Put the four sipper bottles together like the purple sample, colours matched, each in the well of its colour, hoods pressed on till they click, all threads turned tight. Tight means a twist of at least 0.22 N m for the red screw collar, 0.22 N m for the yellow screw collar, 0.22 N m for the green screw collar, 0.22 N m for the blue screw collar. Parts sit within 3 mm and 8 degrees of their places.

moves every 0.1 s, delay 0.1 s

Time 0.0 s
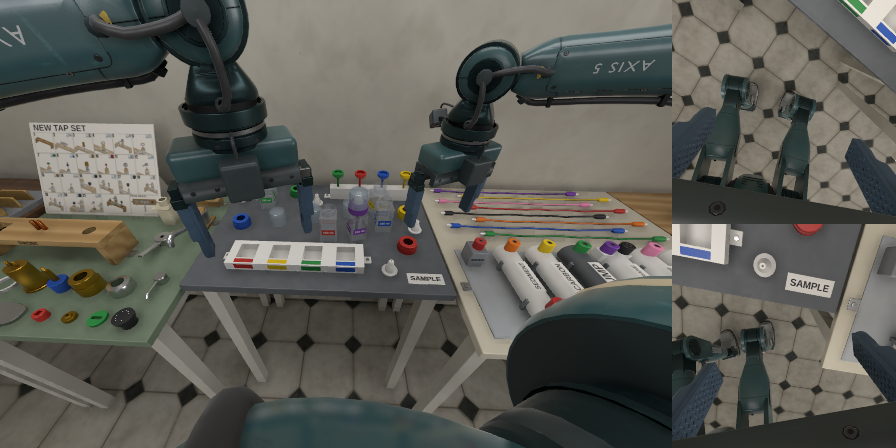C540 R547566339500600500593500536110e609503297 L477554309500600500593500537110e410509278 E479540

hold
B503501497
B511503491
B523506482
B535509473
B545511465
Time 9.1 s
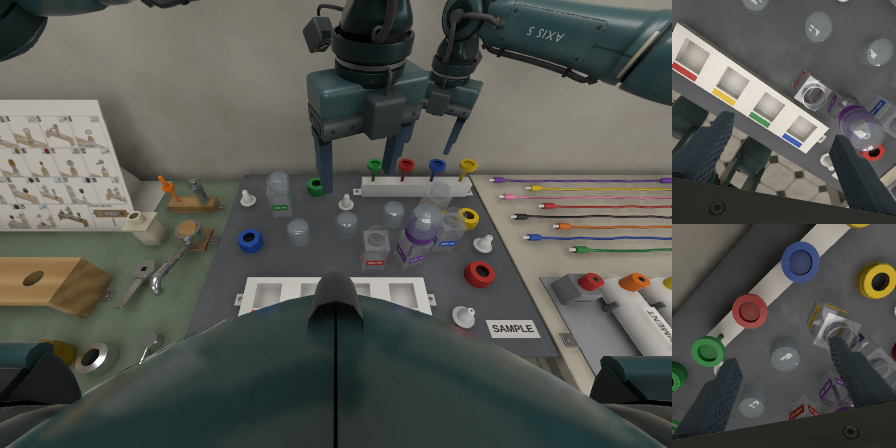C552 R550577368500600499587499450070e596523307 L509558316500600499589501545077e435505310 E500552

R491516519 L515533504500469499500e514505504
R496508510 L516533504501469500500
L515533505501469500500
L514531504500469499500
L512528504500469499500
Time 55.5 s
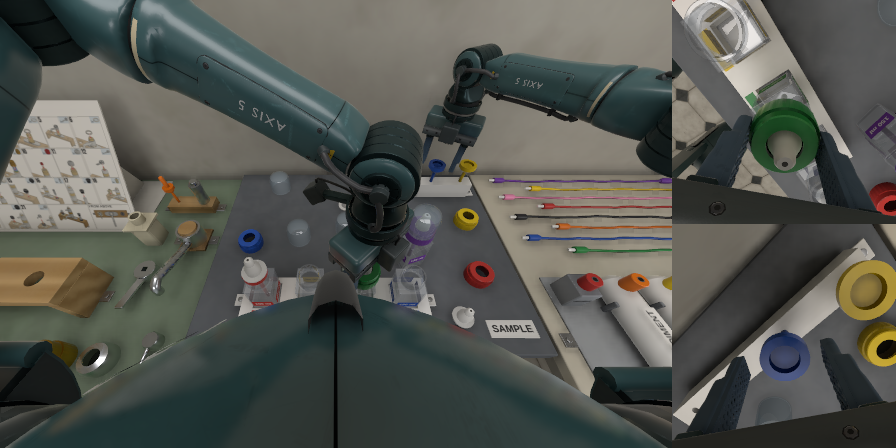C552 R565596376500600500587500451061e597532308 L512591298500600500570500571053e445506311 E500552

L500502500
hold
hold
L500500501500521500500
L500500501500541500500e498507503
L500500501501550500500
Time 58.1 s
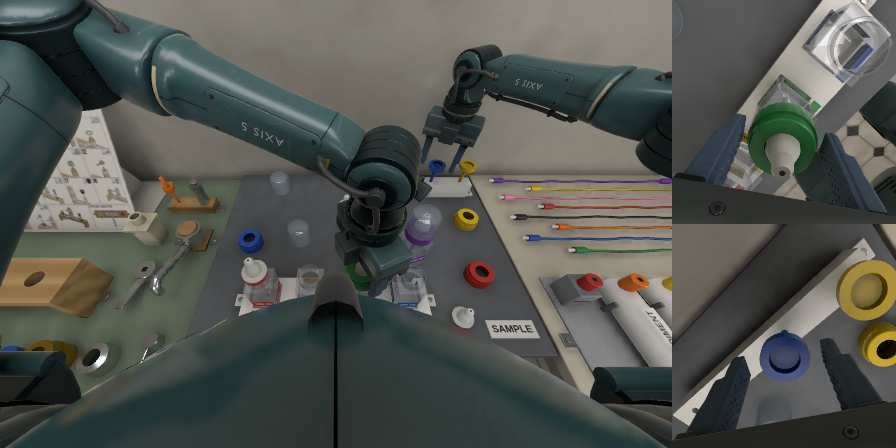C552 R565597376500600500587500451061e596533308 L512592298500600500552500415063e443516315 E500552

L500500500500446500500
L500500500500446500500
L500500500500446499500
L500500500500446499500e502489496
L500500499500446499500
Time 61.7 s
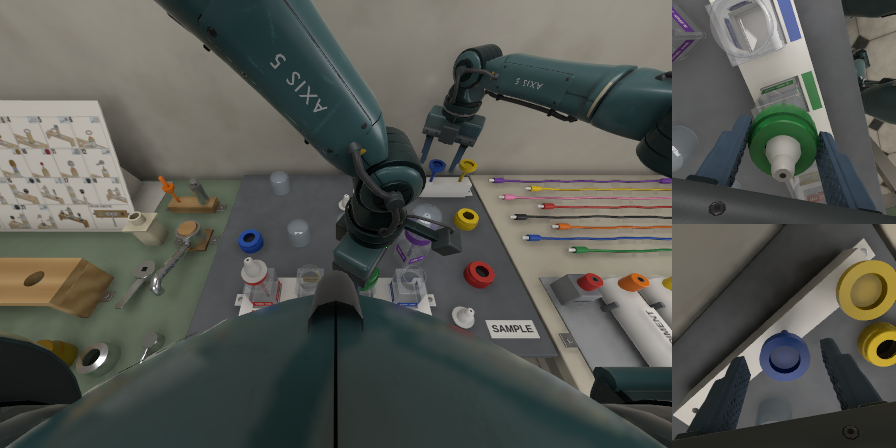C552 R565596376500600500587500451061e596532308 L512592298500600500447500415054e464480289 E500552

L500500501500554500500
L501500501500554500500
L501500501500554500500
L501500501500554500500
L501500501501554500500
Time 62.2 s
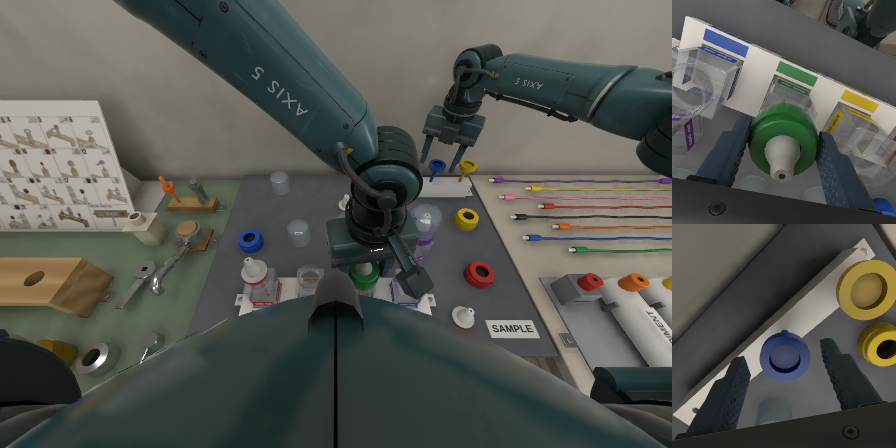C552 R565596376500600500587500451061e597532308 L512592298500600499400500491054e456487299 E500552

L500500500501554500500
L500501500500555500500
L500500500500555500500e490515511
L500500501500554500500
L500501501500554500500
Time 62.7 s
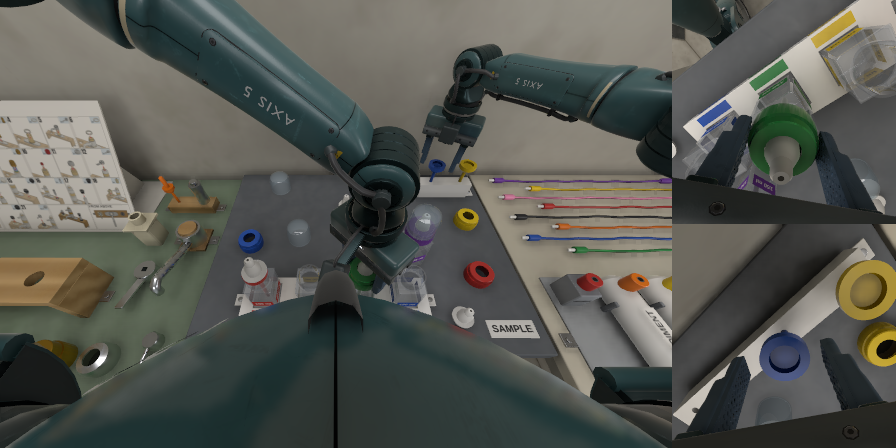C552 R566596376500600500587500451061e597532308 L512592298500600500439500580054e450496306 E500552

L500501501501555500500e494513507
L500500501501555500500
L501500501501554500500
L501500501501554500500
L501500501501555499500e496509504
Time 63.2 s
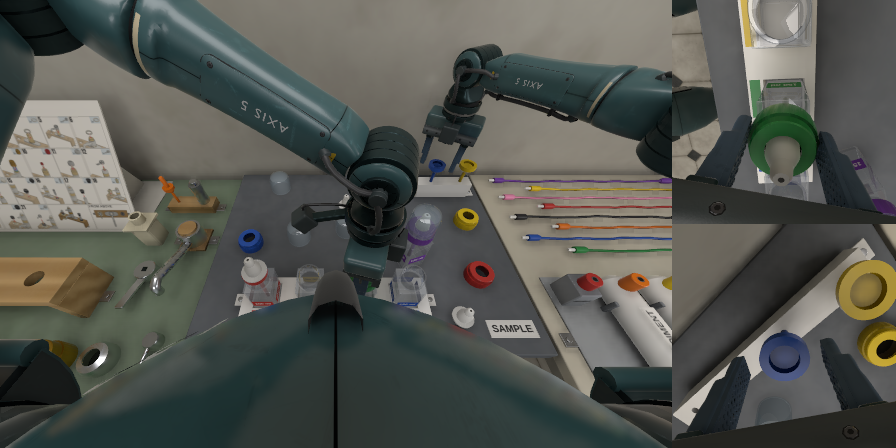C552 R566596376500600500587500451061e596532308 L512592298499600499535501594054e446504311 E500552

L501500501501555499500
L501500501501555499500
L501500501501555499500
L502500501501554499500
L502500501501554499500e499506502
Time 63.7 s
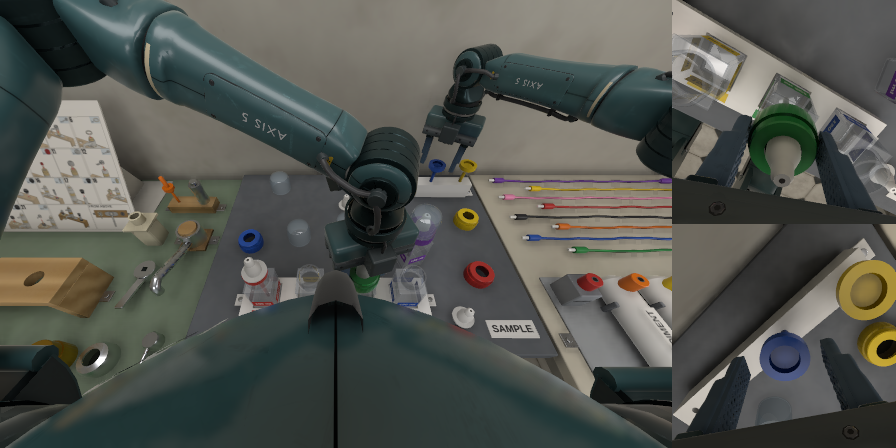C552 R566596376500600500587500451061e597532308 L512592298499600499598501520054e444511313 E500552

L502500500500555499500
L502500500500555499500
L501500499500555499500
L501500499500551499500
L501500499500536499500
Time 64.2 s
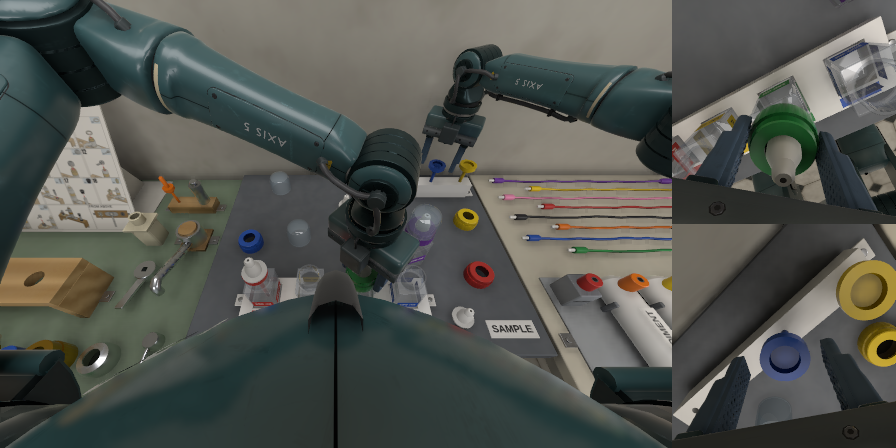C552 R566596376500600500587500451061e596532308 L512593298499600500569501428054e443516315 E500552

L501500500500519500510e499500500
L501500500500507500509
hold
hold
L499500500500496499500
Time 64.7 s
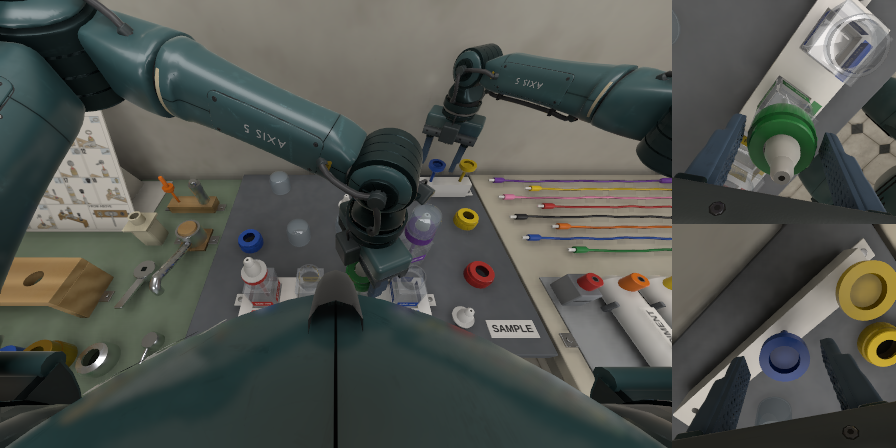C552 R565596376500600500587500451061e596532308 L512592298500600500540501408063e443516315 E500552

L499500500500478499500
L500500500499458500500
L500501500499448500500e503491498
L500501500500446500500
L500500499500446500500
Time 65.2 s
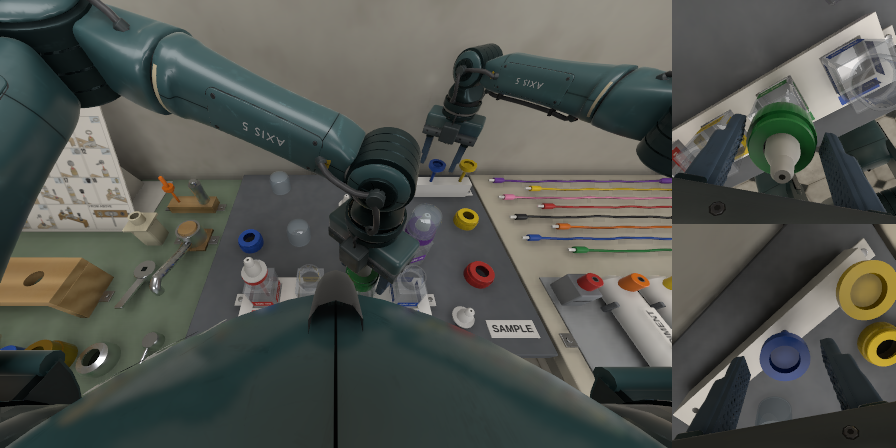C552 R565596376500600500587500451061e596532308 L512593298500600500580500440063e443515314 E500552

L500500499500446499500
L500500500500446499500e502489496
L500500500500446500500
L500500500500446500500
L500500500500446499500
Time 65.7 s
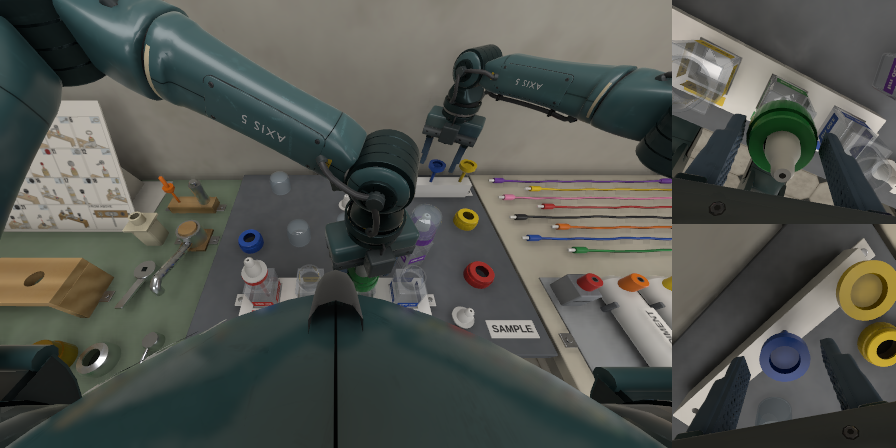C552 R566596376501600500587500450061e596532308 L512593298500600500594500535063e445510313 E500552

L500500500500446499500e504487495
L500500500500445500500
L500500500500445500500
L500500500500446499500
L500500500500446499500e506485492
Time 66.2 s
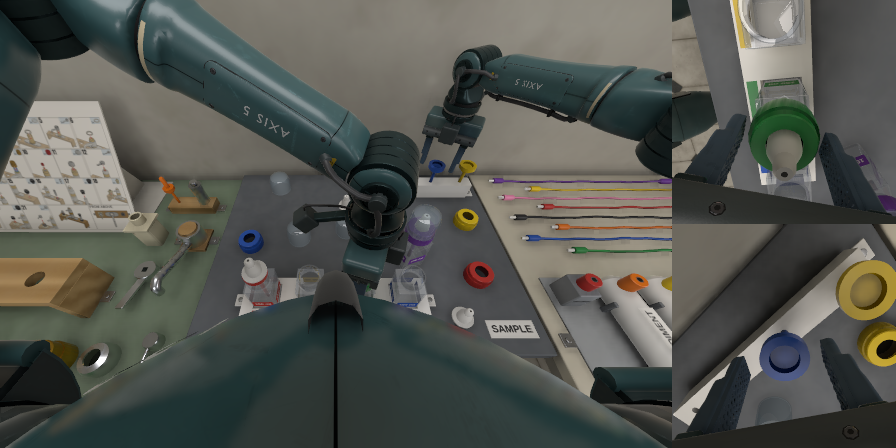C552 R565597376500600500587500451061e596533308 L512593298500600500520500598063e447504310 E500552

L500500500500446500500
L500500500500446500500
L500500500500446499500
L500500500500446499500e509483488
L500500500500446500500
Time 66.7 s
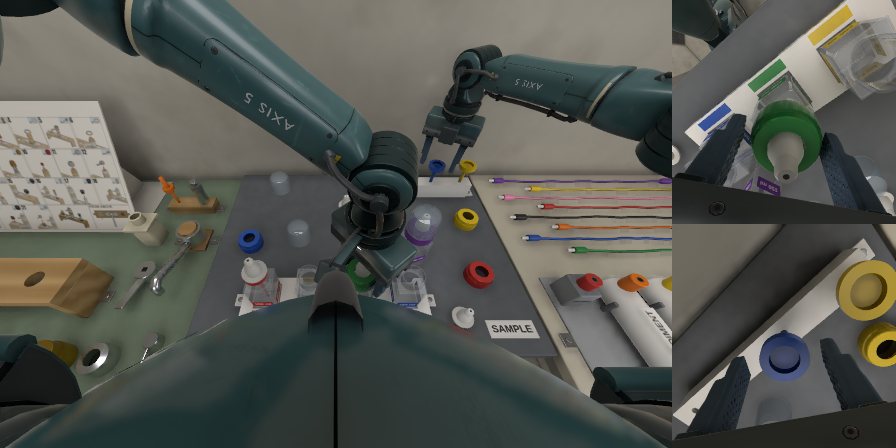C552 R565597376500600500587500451061e596533308 L512593298500600500428500570063e451496306 E500552

L501500500500446500500
L500500500500446499500
L499500500500446500500
L500500499500446500500
L501500499500446500500
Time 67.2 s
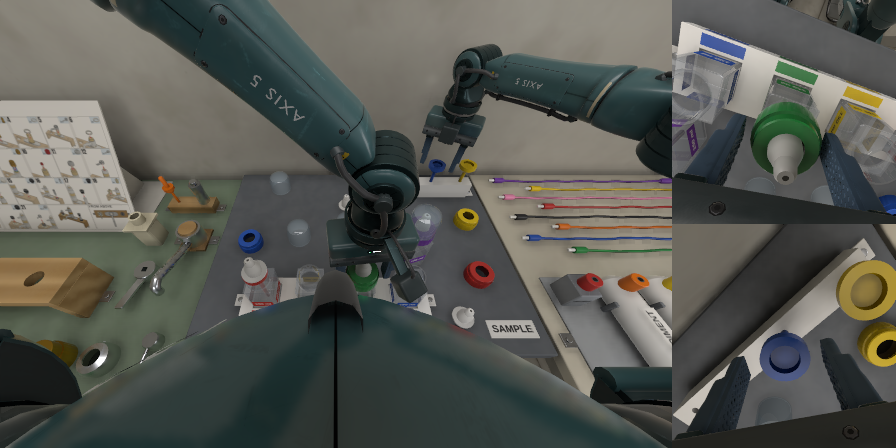C552 R566596376501600500587500451061e597532308 L512593298500600500403500477063e457487299 E500552

L500500500500446499500
L500500500500446499500
L499500500500450500500
L500500500500465500500
L500500500500482500500
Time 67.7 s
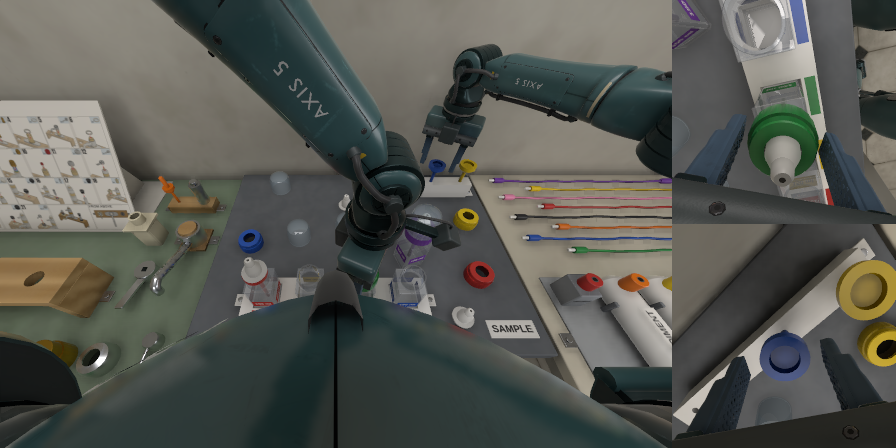C552 R566596376500600500587500450061e596532308 L512593298500600500465500406063e466480289 E500552

L500500500499493500500
L500500500
hold
L500500500500501500482
hold
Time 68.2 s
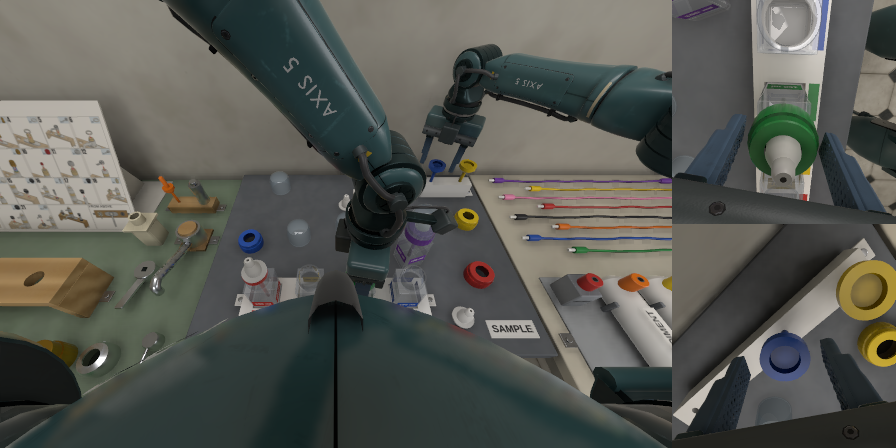C552 R565596376500600500587500451061e596532308 L512593298500600500482500402063e467479287 E500552

hold
hold
hold
hold
L500500500500522500500
L500500500500545500500
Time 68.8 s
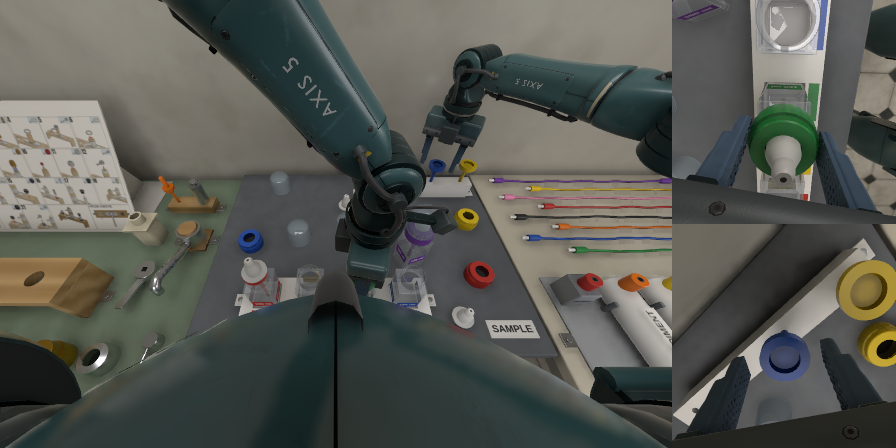C552 R565596376500600500587500451061e596532308 L512593298500600500481500402054e467479287 E500552

L500500500500554500500
L500500501500554500500
L500500501501555500500
L500500501501555499500
L500500501500555500500
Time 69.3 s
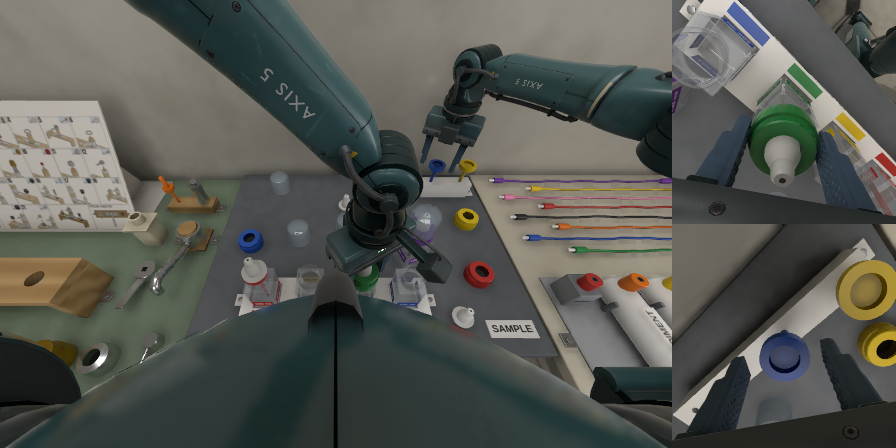C552 R565596376500600500587500451061e596532308 L512593298499600500410499456054e459486297 E500552

L501500501500555500500
L501500501501555500500
L501500500501555499500
L501500500500555499500
L501500500500554500500
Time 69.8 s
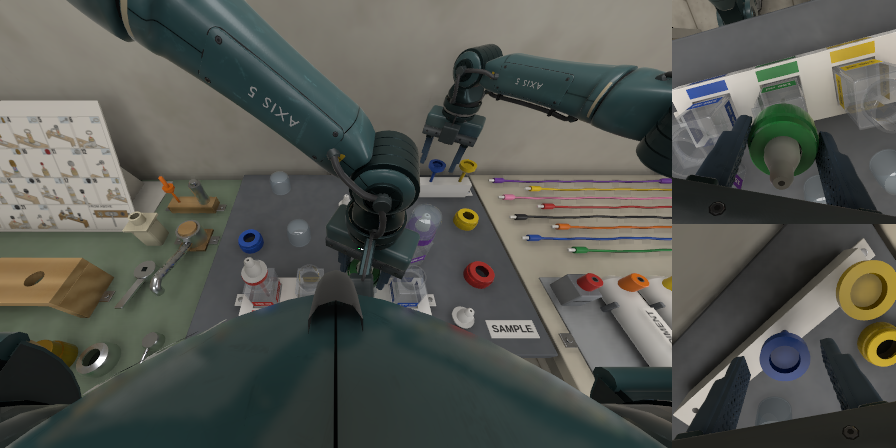C552 R566596376500600500587500451061e597532308 L512593298499600500416499554054e452495305 E500552

L501501500500554500500
L501501500500555500500e492513508
L500500500499555499500
L500500500500555500500
L500501500500555500500e495511505
